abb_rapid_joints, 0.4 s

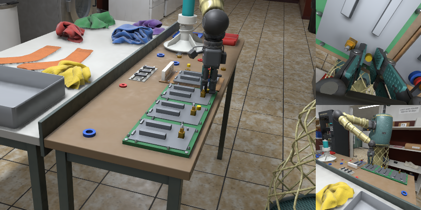R joints 97 50 46 126 -111 -57 101, 519 -219 35, 0 0 -100, -35 -94 0, 19. Torso joints 774. Camera 1073 864 515, -29 -86 -42, -95 30 5
MoveAbsJ [97.2,50.1,46.0,126.5,-111.1,-56.7,101.3], vmax, fine, tool0;
g_MoveTo 19.1;
Set_torso [773.6];

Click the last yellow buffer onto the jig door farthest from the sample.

MoveAbsJ [98.2,50.5,46.0,127.1,-110.2,-57.2,100.9], vmax, fine, tool0;
g_MoveTo 15.0;
